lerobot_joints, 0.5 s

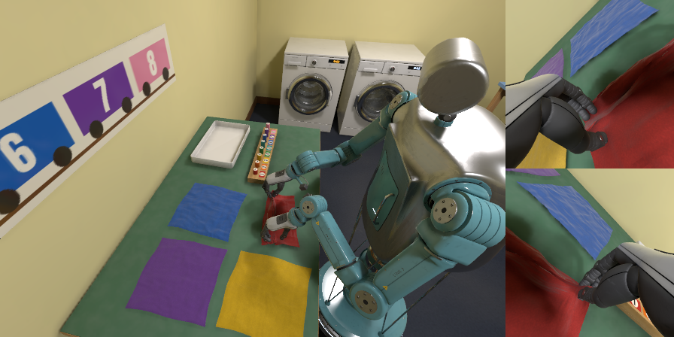R joints 30 16 -44 109 -2 -85 46, 495 -89 34, 6 0 -100, 100 0 6, 0, tips 15 43 124, 21 56 126, 4 60 124. L joints 25 15 -44 113 -8 -93 55, 456 104 18, 0 0 -100, -98 -18 0, 31, tips 15 -24 124, 21 -70 125, 4 -70 125. Torso joints 288. Base. Camera 435 641 818, 15 -74 -66, -98 -20 1
{"right_j1.pos": 30.2, "right_j2.pos": 15.9, "right_j3.pos": -44.2, "right_j4.pos": 109.0, "right_j5.pos": -2.1, "right_j6.pos": -84.9, "right_j7.pos": 46.4, "right_grip.pos": 0, "right_thumb_x.pos": 15.1, "right_thumb_y.pos": 43.1, "right_thumb_z.pos": 124.2, "right_index_x.pos": 21.3, "right_index_y.pos": 56.1, "right_index_z.pos": 125.6, "right_middle_x.pos": 4.0, "right_middle_y.pos": 60.0, "right_middle_z.pos": 124.4, "left_j1.pos": 24.8, "left_j2.pos": 15.4, "left_j3.pos": -44.3, "left_j4.pos": 113.2, "left_j5.pos": -7.9, "left_j6.pos": -93.0, "left_j7.pos": 54.7, "left_grip.pos": 33, "left_thumb_x.pos": 15.3, "left_thumb_y.pos": -23.7, "left_thumb_z.pos": 124.3, "left_index_x.pos": 21.4, "left_index_y.pos": -70.1, "left_index_z.pos": 125.2, "left_middle_x.pos": 4.1, "left_middle_y.pos": -70.0, "left_middle_z.pos": 125.2, "t1.pos": 287.6, "forward.pos": 0.0, "left.pos": 0.0, "turn_left.pos": 0.0}

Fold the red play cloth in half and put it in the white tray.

{"right_j1.pos": 30.2, "right_j2.pos": 15.9, "right_j3.pos": -44.2, "right_j4.pos": 109.0, "right_j5.pos": -2.1, "right_j6.pos": -84.9, "right_j7.pos": 46.4, "right_grip.pos": 0, "right_thumb_x.pos": 16.4, "right_thumb_y.pos": 56.4, "right_thumb_z.pos": 119.1, "right_index_x.pos": 20.4, "right_index_y.pos": 45.7, "right_index_z.pos": 121.7, "right_middle_x.pos": 4.1, "right_middle_y.pos": 58.0, "right_middle_z.pos": 123.5, "left_j1.pos": 25.5, "left_j2.pos": 15.1, "left_j3.pos": -43.8, "left_j4.pos": 112.1, "left_j5.pos": -7.4, "left_j6.pos": -92.5, "left_j7.pos": 54.3, "left_grip.pos": 26, "left_thumb_x.pos": 15.3, "left_thumb_y.pos": -27.2, "left_thumb_z.pos": 123.8, "left_index_x.pos": 21.4, "left_index_y.pos": -67.4, "left_index_z.pos": 124.7, "left_middle_x.pos": 4.1, "left_middle_y.pos": -65.6, "left_middle_z.pos": 125.0, "t1.pos": 287.6, "forward.pos": 0.0, "left.pos": -0.2, "turn_left.pos": 0.0}
